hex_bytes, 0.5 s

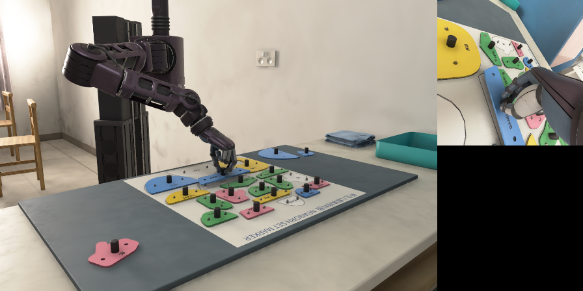R 12 286 943, 1 100 -1, 97 -1 -26, 7, tips 12 29 104, 20 48 105, 5 50 106, -8 34 50, -18 34 46. Base. Camera 333, 0 23 97, 100 0 0

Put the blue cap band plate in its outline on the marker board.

7F47F6811781751788FFF800800800800800800800800800800800800800800800800800800
